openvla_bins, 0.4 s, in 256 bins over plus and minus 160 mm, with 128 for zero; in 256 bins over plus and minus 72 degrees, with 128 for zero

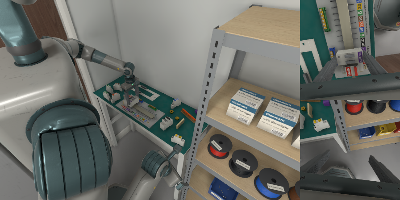R 117 322 766, 39 43 81, 51 63 -58, 128. L -125 -1 1257, 5 76 65, -67 51 -54, 79. Base. Camera 883, -5 -75 -66

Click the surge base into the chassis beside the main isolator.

128 128 128 128 128 128 255 128 128 127 128 128 128 134 128 128 128
